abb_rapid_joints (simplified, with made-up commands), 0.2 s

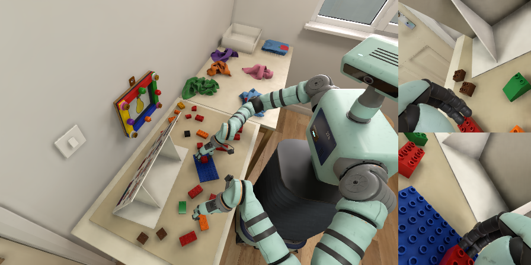R joints 53 25 -51 93 49 -83 68, 534 -10 34, 0 2 -100, 93 37 0, 31, tips 12 18 104, 18 61 105, 3 62 105. L joints 44 64 -39 120 69 -106 112, 504 284 118, 0 0 -100, -92 -38 0, 41, tips 13 -12 105, 18 -66 106, 4 -67 105. Torso joints 219. Base. Camera 539 528 868, 4 -65 -76, -99 -14 6
T_ROB_R: MoveAbsJ [53.1,25.4,-51.4,93.5,49.5,-83.3,68.3], v10, fine, tool0;
T_ROB_R: g_MoveTo 31.3;
T_ROB_R: Set_thumb [12.2,17.8,104.2];
T_ROB_R: Set_index [17.7,61.5,105.1];
T_ROB_R: Set_middle [3.1,61.8,104.8];
T_ROB_L: MoveAbsJ [44.2,64.4,-39.3,119.6,69.3,-106.5,111.5], v10, fine, tool0;
T_ROB_L: g_MoveTo 41.3;
T_ROB_L: Set_thumb [12.8,-12.4,104.6];
T_ROB_L: Set_index [17.7,-65.8,105.5];
T_ROB_L: Set_middle [3.6,-66.7,105.4];
Set_torso [219.0];
Set_base [0.0,0.0,0.0];

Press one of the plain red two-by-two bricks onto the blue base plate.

T_ROB_R: MoveAbsJ [54.7,26.3,-49.7,95.4,52.9,-86.7,69.0], v150, fine, tool0;
T_ROB_R: g_MoveTo 42.0;
T_ROB_R: Set_thumb [12.3,12.1,104.2];
T_ROB_R: Set_index [17.7,66.8,105.1];
T_ROB_R: Set_middle [3.2,67.1,104.9];
T_ROB_L: MoveAbsJ [44.2,64.3,-39.3,119.6,69.3,-106.5,111.5], v10, fine, tool0;
T_ROB_L: g_MoveTo 41.1;
T_ROB_L: Set_thumb [12.9,-12.3,104.6];
T_ROB_L: Set_index [17.7,-65.5,105.5];
T_ROB_L: Set_middle [3.6,-67.2,105.3];
